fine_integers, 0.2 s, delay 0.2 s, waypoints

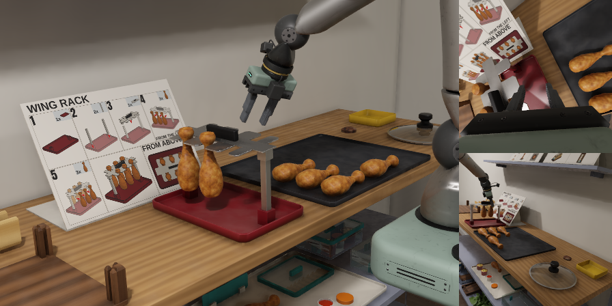R 468 164 205, 43 10 -90, -33 -91 -26, 43. Camera -421 1143 514, 68 -68 -29, -71 -70 -3
46756,16420,20474,-28334,5799,-6082,4289

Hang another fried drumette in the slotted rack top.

43839,7964,18474,-27065,8686,-3122,4289
